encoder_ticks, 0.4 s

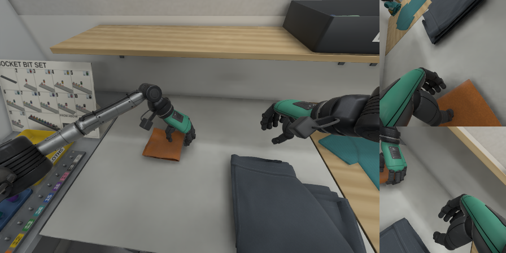R joints 80 76 -72 138 56 -60 48, 448 -163 985, 15 6 -99, 92 36 16, 30, tips 15 24 125, 21 69 125, 4 69 126, -13 70 121, -28 72 109. L joints 61 40 -59 92 81 -75 -49, 504 115 839, 5 16 -99, -2 99 16, 46, tips 15 -16 124, 21 -77 125, 4 -77 125, -12 -78 121, -28 -80 109. Torso joints 242. Base. Head 8 38. Camera 140 12 1296, 70 11 -71, 14 -99 -2
2958,2912,1228,3614,2681,1370,2592,30,15,24,125,21,69,125,4,69,126,-13,70,121,-28,72,109,2741,2502,1376,3090,2975,1196,1491,46,15,-16,124,21,-77,125,4,-77,125,-12,-78,121,-28,-80,109,242,0,0,2048,2139,2481

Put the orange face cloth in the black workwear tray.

2959,2912,1228,3614,2681,1370,2593,30,15,25,125,21,69,125,4,69,125,-13,70,121,-28,72,109,2730,2497,1369,3080,2964,1207,1485,46,15,-16,124,21,-77,125,4,-77,125,-12,-78,121,-28,-80,109,242,0,0,2048,2139,2480
